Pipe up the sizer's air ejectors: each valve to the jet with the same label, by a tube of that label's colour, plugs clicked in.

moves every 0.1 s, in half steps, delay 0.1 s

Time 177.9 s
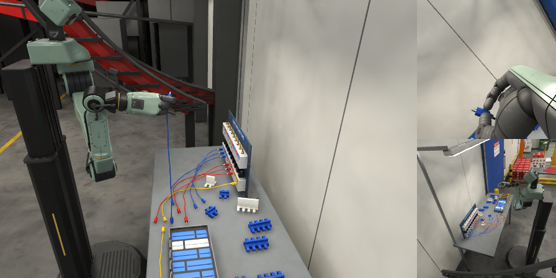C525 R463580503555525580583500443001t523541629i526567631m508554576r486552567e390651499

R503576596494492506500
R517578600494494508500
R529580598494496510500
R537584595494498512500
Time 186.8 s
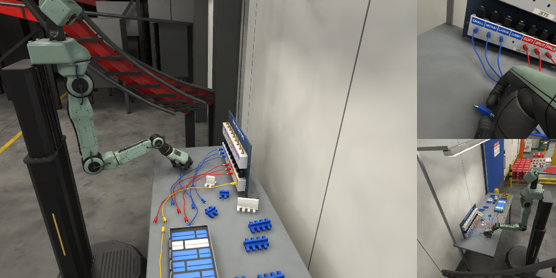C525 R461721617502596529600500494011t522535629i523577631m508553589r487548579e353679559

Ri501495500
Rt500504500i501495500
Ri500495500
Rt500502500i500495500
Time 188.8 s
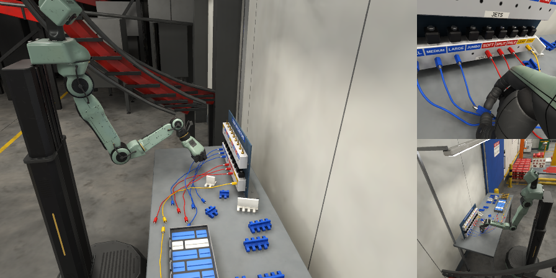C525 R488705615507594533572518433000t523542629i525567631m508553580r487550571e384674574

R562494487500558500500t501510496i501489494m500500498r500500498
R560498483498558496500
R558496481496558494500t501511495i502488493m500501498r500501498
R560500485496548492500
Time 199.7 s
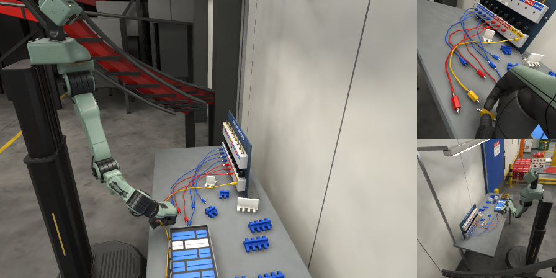C525 R450713485487598516576500565000t522540628i525566630m508552586r486548576e385666520

Rm500500496r500500497
Rt501511495m500500496r500501497
hold
Rm500500496r500501497
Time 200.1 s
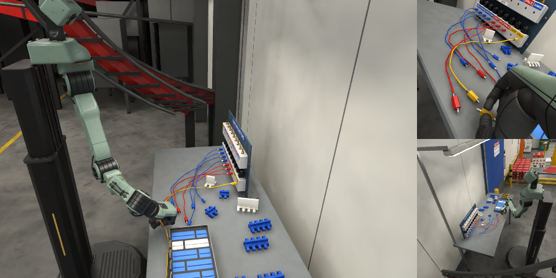C525 R450713485487598516576500565000t522540628i525566631m508552581r486549573e385666520

R498494508500506502500
R492482522500516504500m500501497r500501497
R487470542500526504500
R483460558500534506500
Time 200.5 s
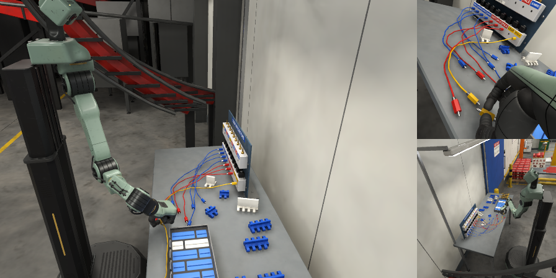C525 R449710488486598517581502559000t522540628i525566631m508553577r486550569e381669525

R481458568500536506500i502490494m500501499r500501499
R483460584498532506500
R485462596496528506500
R484462608496524506500
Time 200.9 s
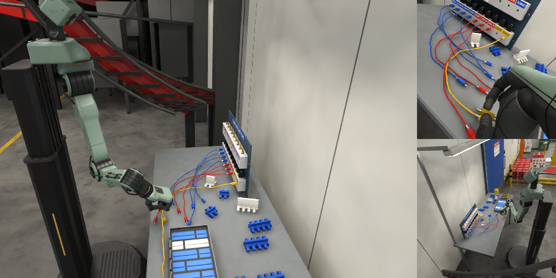C525 R445701505486597518593506536001t522540628i527566631m508554576r486551568e372676541

R480462616496522504500
R480464618494520504500
R482466618494518504500
R486472612496516504500
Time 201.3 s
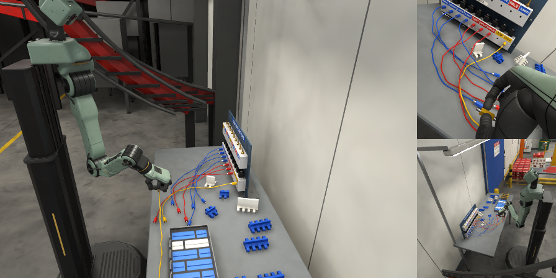C525 R441694527486598516597510522001t522540628i527566631m508554576r486551567e363678553

R491482602498512502500
R495488594498508502500
R497492588498508502500
R499496582498506500500
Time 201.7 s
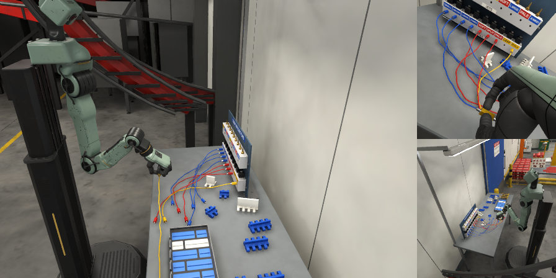C525 R439689550485598513598513511001t522540628i527566631m508554576r486551567e353679560

R499498580498506498500
R501500582500506498500
R505506584502508496500t502511495i500489494
R509512584504510494500
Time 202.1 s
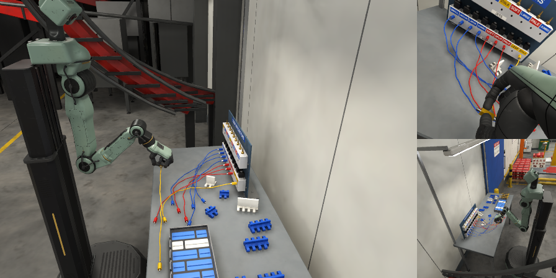C525 R439689570486598512599513505001t522540628i527566631m508554576r486551567e347679559

R515520588508510492500
R521528596510510492500
R523534600512510492500
R521538600514508490500
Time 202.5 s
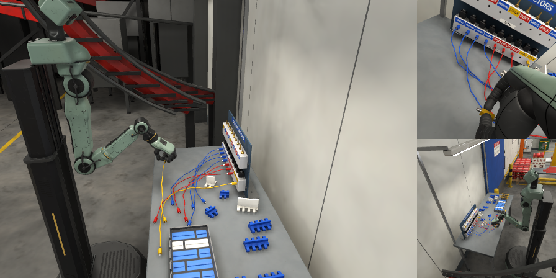C525 R443693588492598516600509498001t522540629i525566631m508554576r486551567e345679557

R519544592514508490500
R517552582512506492500
R519560566510504492500
R521570552506504494500
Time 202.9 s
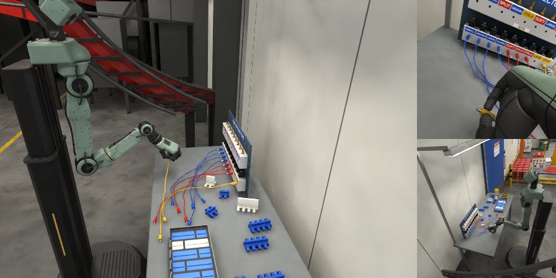C525 R448704611499597525600503493001t522540629i525566631m508554576r486551567e347679555

R518566534504502496500
R512552518
R506540506502500498500
R502532500
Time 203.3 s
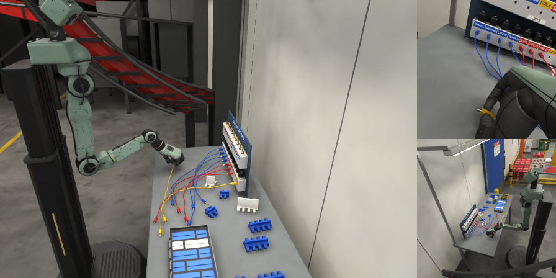C525 R451716618502596527600501492001t522540629i525566631m508554576r486551567e348679555

R500520498
R500508498
hold
hold
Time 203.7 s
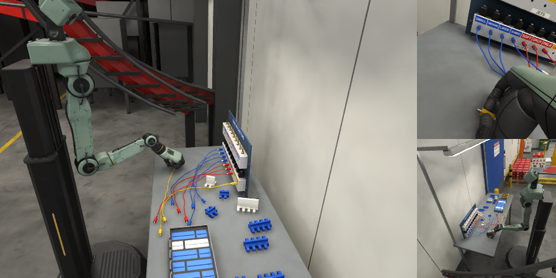C525 R451720618502596528600500492001t522540629i525566631m508554576r486551567e347679554

Rt502508497i502493496
Rt500502499i500498499
Rt500499500i500501500
hold
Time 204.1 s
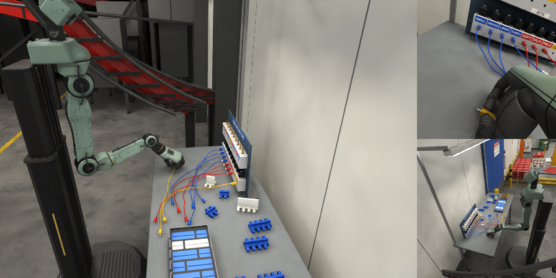C525 R451720618502596528600500491001t522540629i525566631m508554576r486551567e347679554

Rt500499500i500501500
Rt500498500i500501500
Rt500496500i499504500
Rt500493500i499509499m500499505r500499504
Ri499510499m500499507r500499506
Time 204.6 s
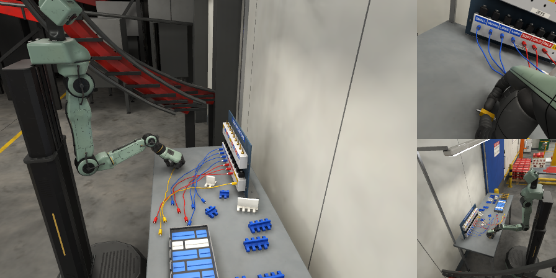C525 R451720618502596528600500491005t522537629i524568631m508554576r486551567e347679554

Rt500498500i499507500m500500507r500499506
R500500498500502500500t500501500m500500507r500499507
R498500494502506500500t500503500m500500506r500499506
R496500492502510500500t500502500m500499505r500499505
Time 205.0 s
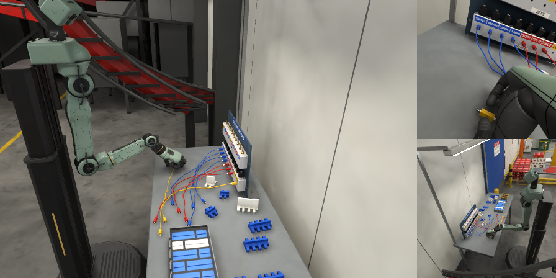C525 R451720617503596528600500491013t522533629i523578631m508553584r486550575e347679554

R494500490502510500500m500500502
R496500492502510500500m500500502
R498500496
hold
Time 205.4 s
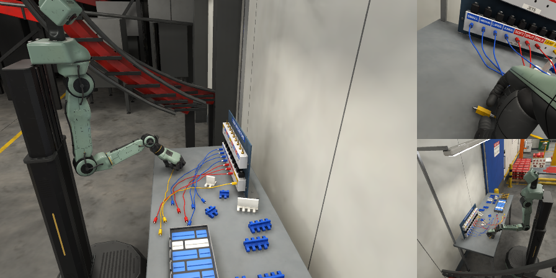C525 R450721615505596529599500483011t522535629i523578631m508553588r486549580e345678553

R500500500
hold
Rt500501500i500498500
Rt500504500i501495500
Ri501495500
Ri501495500
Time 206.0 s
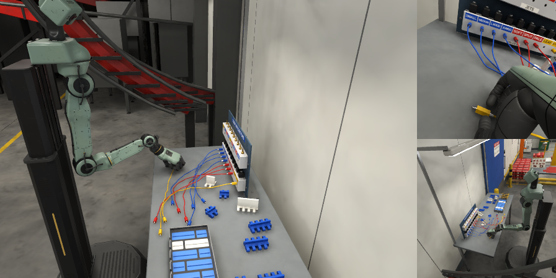C525 R450721615505596529599500483007t522537629i524575631m508553589r486549580e345678553

Rt500502500i500495500
Ri500495500
Rt500502500i501495500
Rt500503500i501495500
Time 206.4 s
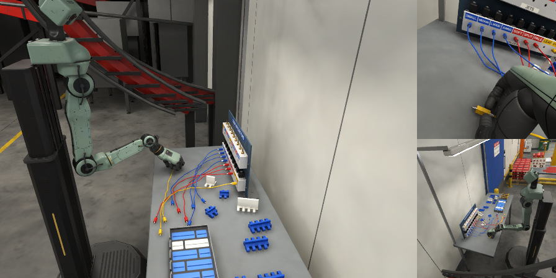C525 R450721615505596529599500483002t522540629i524569631m508553589r486549580e345678553

Rt500499500i500499500
Rt500503498i500497497m500500499r500500499
R500496500i500496497m500500497r500500497
R500476500t501505498m500500496r500500496
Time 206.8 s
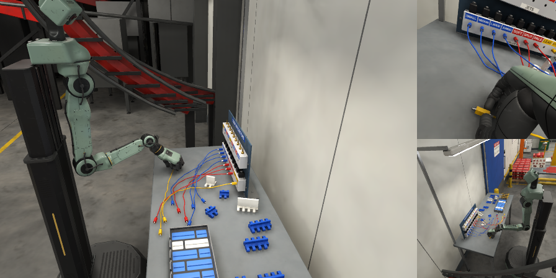C525 R450720615505596529599500483001t522540629i525567630m508553589r486549579e345678553

R508454496500504500500i501495498m500500496
R532440482500512502500t500506498m500500496r500501497
R558432465500522504500i501494498m500500496r500501497
R577428447500532506500t500507497i501494497m500500496r500501497
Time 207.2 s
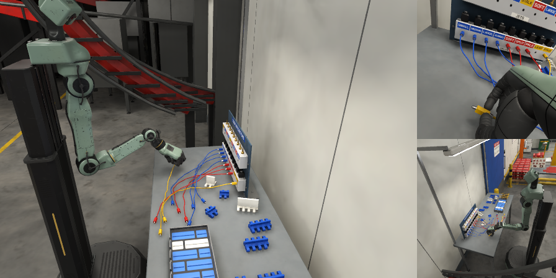C525 R455710613506595529597501477000t523541629i525567631m508553584r486549575e348679555

R585430433502538506500t500507497i501493496r500501497
R585434423502542506500t501508497i502492496m500500498
R581442417502546508500t501509496r500500498
R581454413504550506500i502491495m500500498
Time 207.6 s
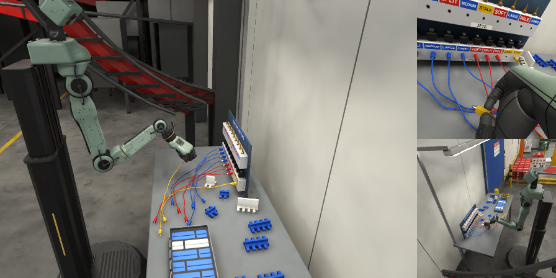C525 R475694595510595529584508446000t523541629i525567631m508553580r486551571e370678565

R581470411506556504500t500510496i501490495
R577490411506560504500
R575504411504562502500t501511495i502489494m500501498r500501498
R575514411502562500500
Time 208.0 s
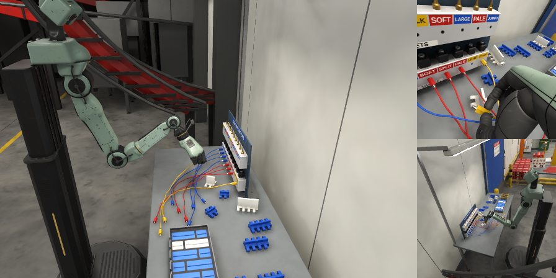C525 R490690578518594528558513419000t522542629i524567632m508553579r486550570e383675567

R575522419502558498500t501511494i502488492m500501498r500501498
R579538441500546498500
R580550465498534498500
R576552483498522498500
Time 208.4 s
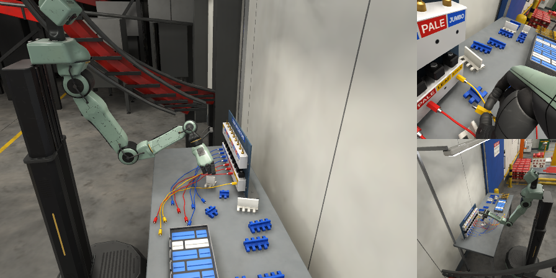C525 R507696563528594521524515404000t523542629i524567632m508554576r486551568e398669566

R568548493500512498500
R556536499500506498500
R544526503
R524516504
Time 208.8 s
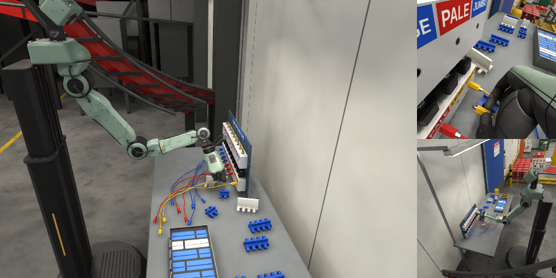C525 R522705561530594519515515402000t523542629i524567632m508554576r486551568e410662567

hold
R500500502t501510495i502489493m500500499r500500499
R500500502500500500500t500507497i501492496
Rt500505498i501494497
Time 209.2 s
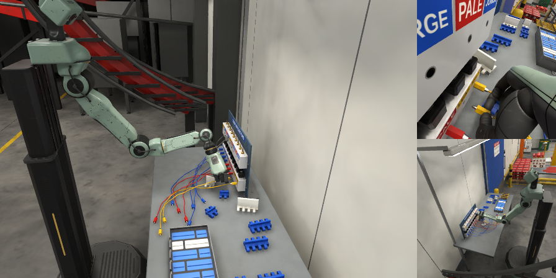C525 R523706561530593519515515402000t523542629i524567632m508554576r486551567e413660568

R502500500i501494496
R510500500500500502500
R518500502500498504500
R520500502
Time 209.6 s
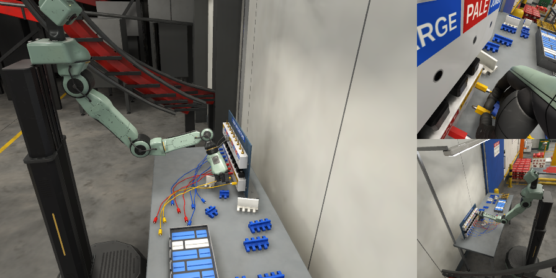C525 R525706562529594519515515402000t523542629i524567632m508554575r486551567e414659568

R516500502
R512500502
R510500502
R510500500500500500500t500506497i501493496
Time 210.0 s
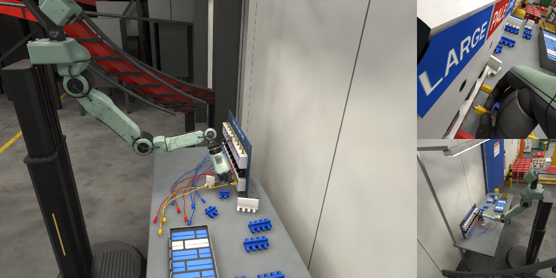C525 R528707562528594519516515402000t523541629i524567631m508554575r486551567e418656569

R508500500t501508496i502492495
Rt501509496i502491495
Rt501510495i502490494
R504502500500498500500t501511495i502489494
R504500500t502514493i503487492m500500501r500500501
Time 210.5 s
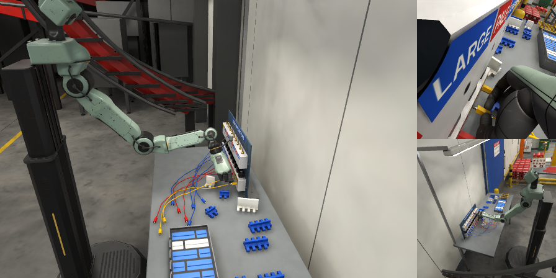C525 R528706562528594518515514402000t522541629i525567631m508554575r486551567e419656569

R506498502500502506500t503521488i504480486
R508496504500506512500t503525485i504476482
R514496506500506510500
R516498506t505524486
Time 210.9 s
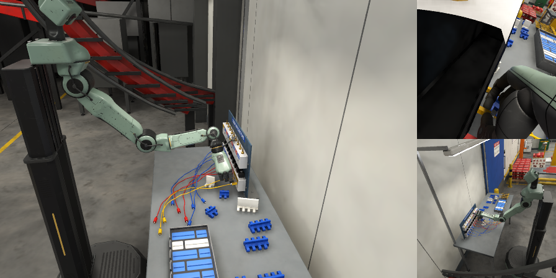C525 R529706562523596517511515402000t520543629i525567632m508554576r486551568e423652570

R516498506r500500499
R520500506
R526500506
R528500508
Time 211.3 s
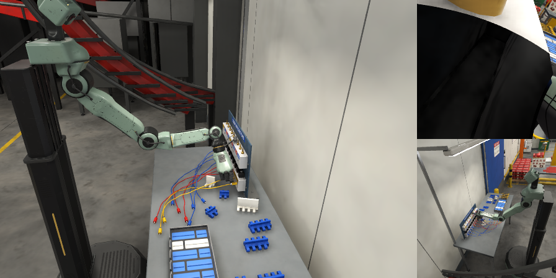C525 R530706562523596517510515402000t519543628i525567632m508554576r486551567e425650570

R528500508
R522502506500498500500
R514502504500498494500
R506500502500498488500
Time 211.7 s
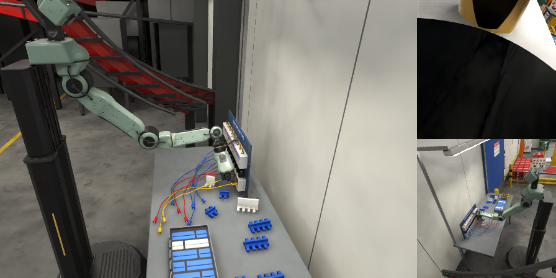C525 R531706563525595518511515402000t519543628i525567632m508554576r486551567e425650570

R502500502502498482500
R500500502502500480500
R500500502502500486500
hold
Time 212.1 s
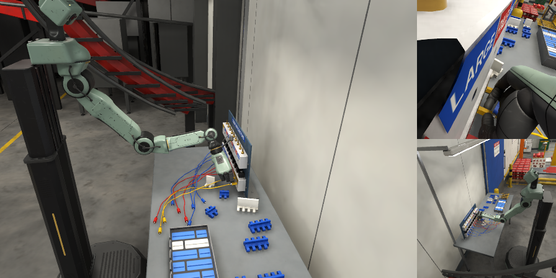C525 R531706563535592518512515402000t519543628i525567632m508554576r486551567e419656569

hold
R502498500t505519489i504479486
R500500500t502508496i502491495
Rt500499500i500501500
R498500500
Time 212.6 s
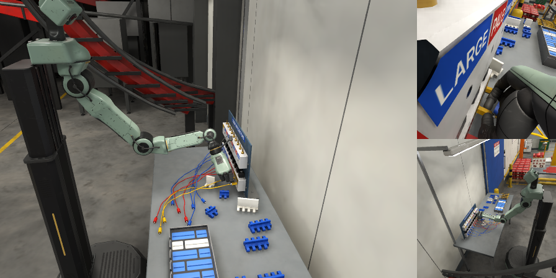C525 R531706563536592518513515402000t520543629i525567633m508554576r486551567e418657569

R488498498t500499500
R476494498t500499500i500501500
R466480496t500497500i500503500
R460468493t501493500i499508499m500499503r500499503
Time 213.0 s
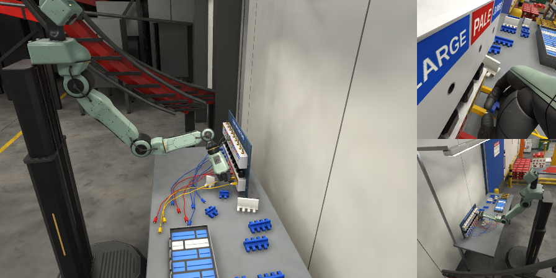C525 R526704562536591519513515402002t520541629i525570633m508554576r486551567e413660568

R442476491t501490502i498510498m500498508r500498507
R430490489t502493500m500498509r500497508
R436502491m500500508r500498508
R452506493t501501499m500500505r500499506
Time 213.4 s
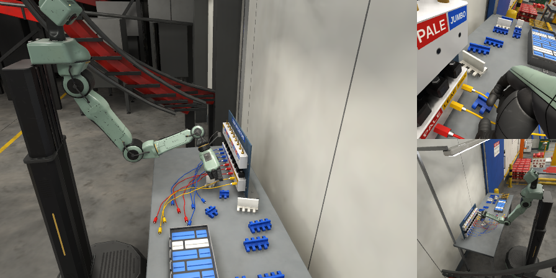C525 R513701560537591519513515402014t521532629i523579631m508552586r486548576e402667567

R476506496m500501504
hold
R500500500
hold
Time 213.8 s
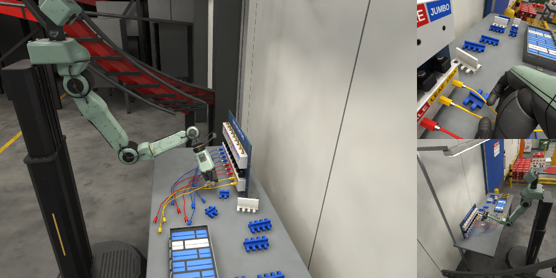C525 R510701560537591519513515402014t522533629i523580631m508553589r486548579e399669566

hold
R500490500e500490500
R500474500e500472500
R502458500e500460500
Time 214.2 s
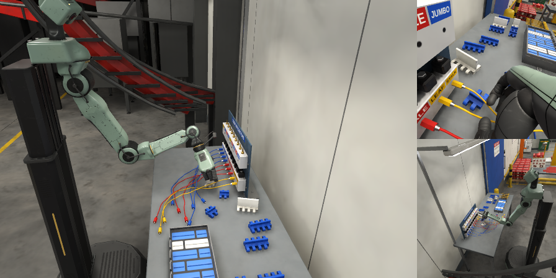C525 R510699560536591519513515402014t522534629i523580631m508553589r486548579e399668566

R500454500e500458500
R500456500e500460500
R500468500e498462500
R500484500e496478500
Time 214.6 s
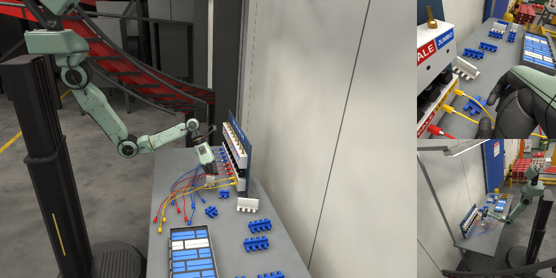C525 R510690560536591519513515402014t522534629i523580631m508553589r486548579e399659566

hold
hold
hold
hold
R492502482500508500500i500499500
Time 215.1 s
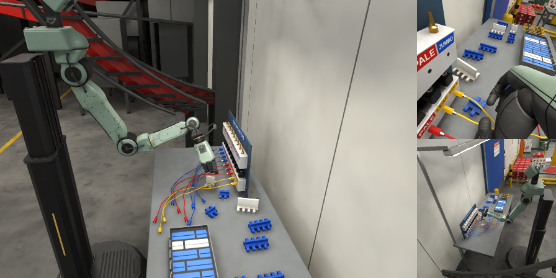C525 R510689560536591519513515402014t522534629i523580631m508553589r486548579e399656566

R485508462500516502500
R471512436502526504500
R459516415502534506500
R447518401502542506500
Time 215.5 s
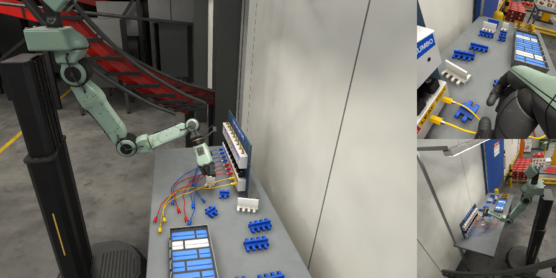C525 R506690552537592515501516401013t522534629i523579631m508553589r486548579e398657564

R439520397500546506500
R433520399498548508500
R429522405498548508500
R425526411498548506500
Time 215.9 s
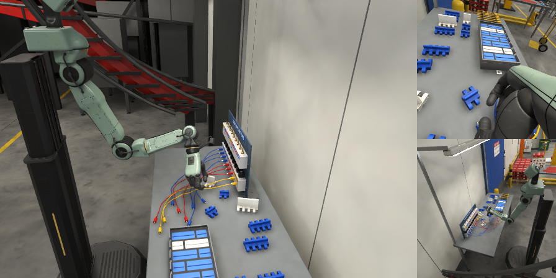C525 R493695529536593504468516407013t522534629i523579631m508553589r486548579e395658559

R423528415498548506500
R419530419496548508500
R417532425494546508500
R415534431494546508500
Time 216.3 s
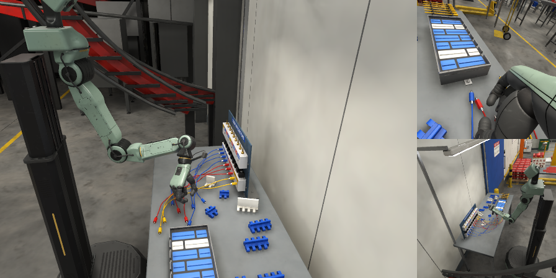C525 R474702508530595489433512427013t522534629i523579631m508553589r486548579e390660553

R413534437492546506500
R415532445492542506500
R419530453492538508500
R438520467494530506500
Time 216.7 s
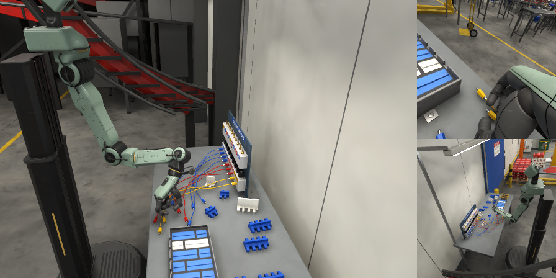C525 R456708495521595477414507449013t522534629i523579631m508553589r486548579e386661551

R460512479496520504500
R480506492
R494502498
hold
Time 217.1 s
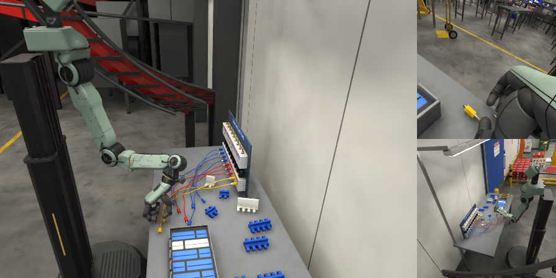C525 R446711490514595471407503463013t522534629i523579631m508553589r486548579e384662549

hold
R502512486500492504500t501499500i500501500
R502524472502486506500
R502528470502486504500
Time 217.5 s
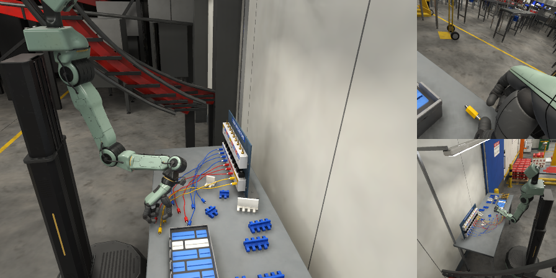C525 R446714487513595473409501458014t522533629i523580631m508553589r486548579e384662549

R502530476500488502500
R502528486500492502500
R502522496
R500512500
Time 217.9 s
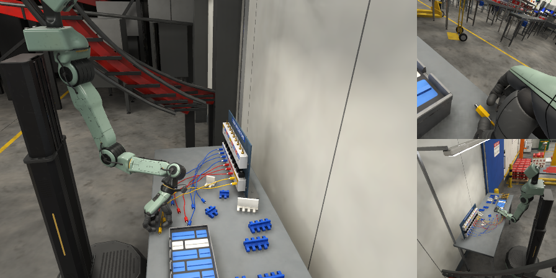C525 R447720483513596474412499453014t523533629i523580631m508553590r486548579e384661548

R500504500
hold
hold
Rt500503500i501496500
Rt500505500i501494500
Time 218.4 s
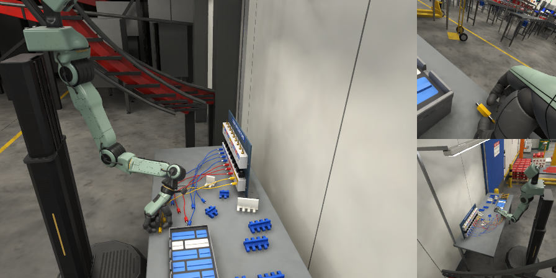C525 R447721483514596474412500453013t523533629i523579631m508553590r486548579e384661548

hold
Ri500494500
Ri500495500
Rt500501500i501494500
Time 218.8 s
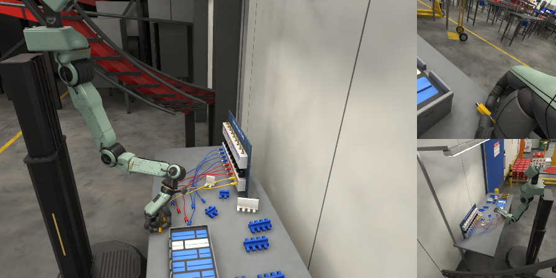C525 R447721483514596474412500453006t523538629i524573631m508553590r486548579e384661548

Rt500502500i501494500
Rt500503500i501494500
Rt500501499i500498498
Rt501505497i501495496m500499497r500501498
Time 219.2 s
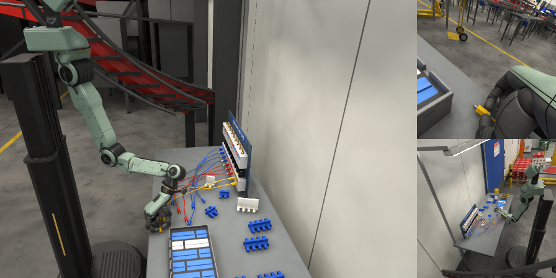C525 R447721483514596474412500453002t522539629i525567632m508553590r486548579e384661548

Rt501509495i502492494m500499496r500500496
Rt501510495i502492495
Rt501511496i501490495m500500496r500500497
Ri501490495m500500496r500500497
